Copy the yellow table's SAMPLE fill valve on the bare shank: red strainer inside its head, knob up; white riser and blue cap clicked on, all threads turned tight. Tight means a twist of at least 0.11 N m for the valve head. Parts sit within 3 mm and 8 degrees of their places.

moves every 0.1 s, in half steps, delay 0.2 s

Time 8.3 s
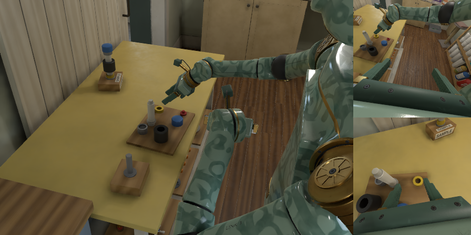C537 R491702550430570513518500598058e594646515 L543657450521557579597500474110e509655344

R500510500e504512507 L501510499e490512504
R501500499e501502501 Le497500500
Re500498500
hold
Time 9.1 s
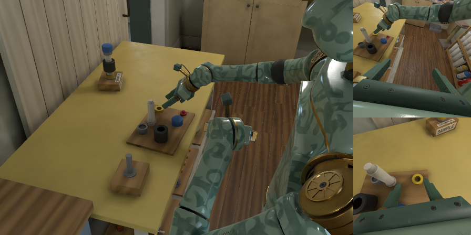C537 R491707550430570513518500598058e596651517 L543662450521557579597500474110e507660345

hold
R487518515499500501500
R472536529
R465546524
R470548514
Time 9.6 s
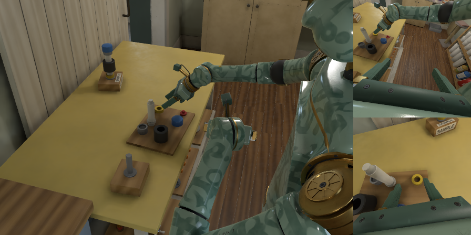C537 R491708552429570513518500598058e593652516 L543662450521557579597500474110e507660345

R479538506
R489522502
R496510501
hold
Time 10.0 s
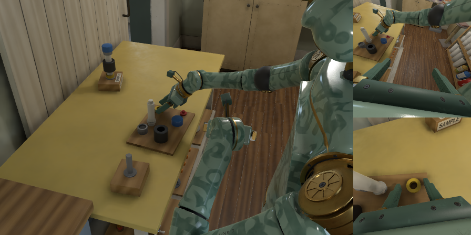C537 R484718555429569512518501598058e579655510 L543662450521557579597500474110e507660345

hold
hold
R500500500500502500460
R500500500500500500460
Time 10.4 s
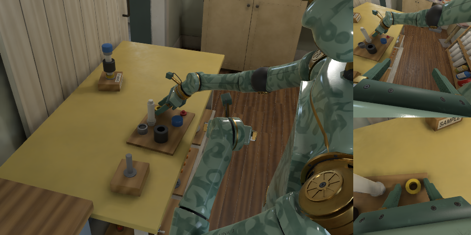C537 R484719556429569513518501598058e578655509 L543662450521557579597500474110e507660345

R499498499500500500460
hold
R501486499
R501462499500496500500
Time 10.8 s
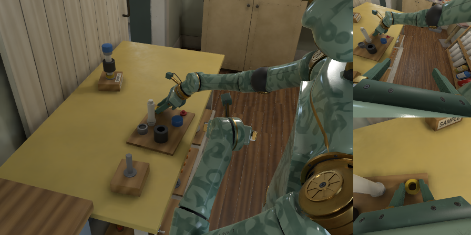C537 R483719555429569513518501598036e577655509 L543662450521557579597500474110e507660345

R500440492500494500500
R499424482500492500500
R498416469500492500500
R499408457499490501500
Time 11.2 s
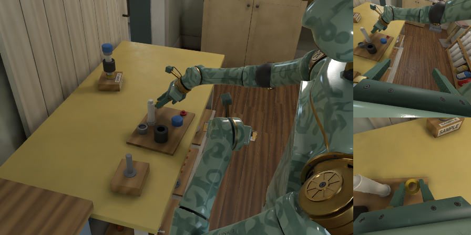C537 R483710554429570511516500599036e582653513 L543662450521557579597500474110e507660345

R499404452499490501500
R498404450499490501500
R495418439500486500500
R495442418500478500500
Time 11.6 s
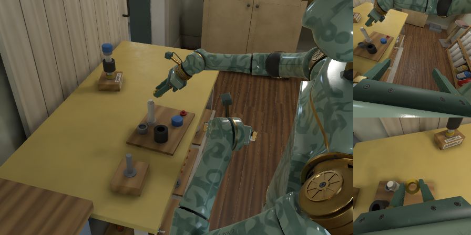C537 R483690546428569507510500600036e590645520 L543662450521557579597500474110e507660345

R494470399499474499500
R493490389497472500500
R493500387499472501500
R494504385500470500500
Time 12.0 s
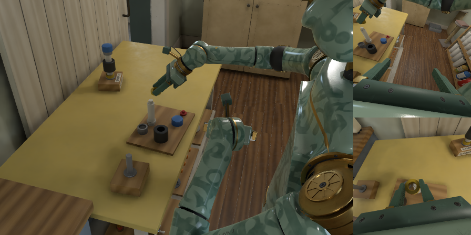C537 R482680530428569498497500600036e593641522 L543662450521557579597500474110e507660345

R493506387500470500500
R494508388500472500500
R494512388499472501500
R496514389499472501500
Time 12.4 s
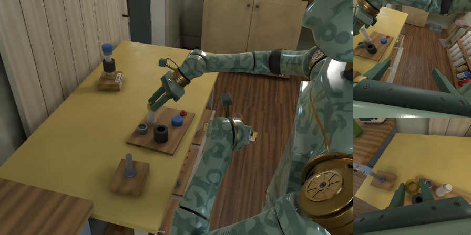C537 R481681506430569483476500597036e591643521 L543662450521557579597500474110e507660345

R497516391499472499500
R497514394499474499500
R498512407500478500500
R499512425500482500500
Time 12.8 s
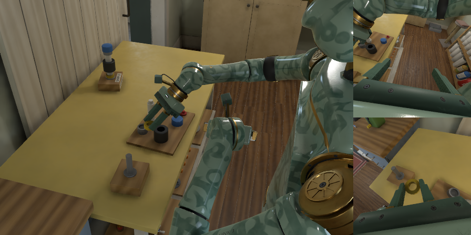C537 R480685480436569467455500589036e586648517 L543662450521557579597500474110e507660345

R501508448500486500500
R500504470500492500500
R501500486
hold
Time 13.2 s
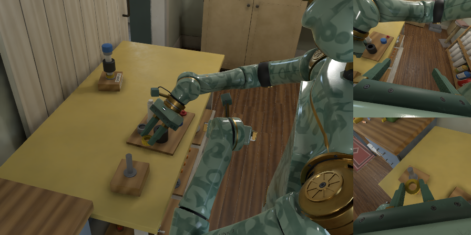C537 R479687466440569460444500583036e580651513 L543662450521557579597500474110e507660345

hold
R500500500
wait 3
R483502488
R464506479
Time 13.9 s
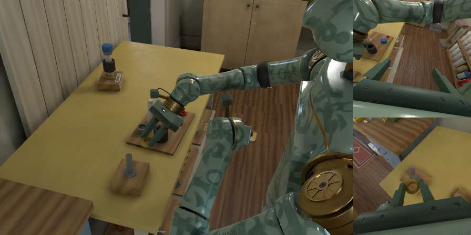C537 R479687465440569460444500583036e579651513 L543662450521557579597500474110e507660345

R453508473
R452508471
R459508473
R465510477
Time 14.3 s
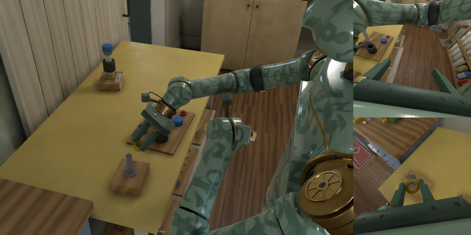C537 R471689460441569459444500583036e573653509 L543662450521557579597500474110e507660345

R478514488
R492518494
R499518499
R500514500
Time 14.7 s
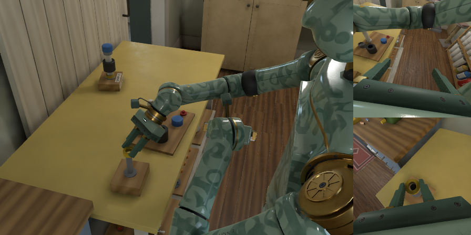C537 R465691457440569459444500583036e566654503 L543662450521557579597500474110e507660345

R503510500
Re503508494
hold
hold
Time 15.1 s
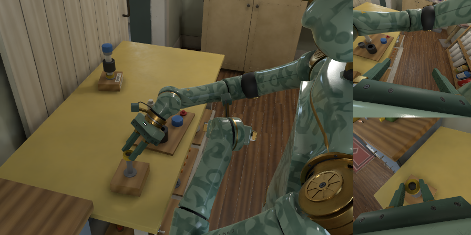C537 R465694457440569460444500583036e566655502 L543662450521557579597500474110e507660345

R500498500
hold
R501510499
R501532499
R501548499
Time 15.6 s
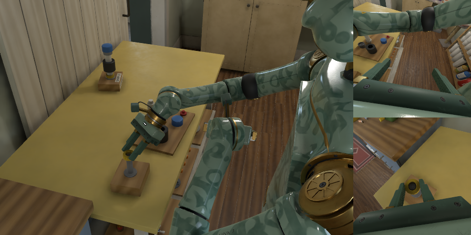C537 R465694457440569460444500583036e566656501 L543662450521557579597500474110e507660345

R500554500
R501552501
R501540499
R501528499
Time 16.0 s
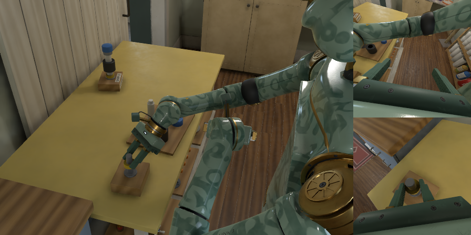C537 R465705457441569459444500583036e567659499 L543662450521557579597500474110e507660345

R503520500
R501512501
R500504500
hold
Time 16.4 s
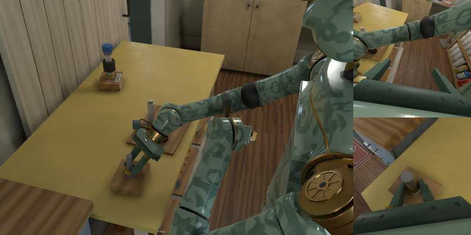C537 R465711457440569460444500583036e567662496 L543662450521557579597500474110e507660345

hold
R500502500500498500522
hold
hold
hold
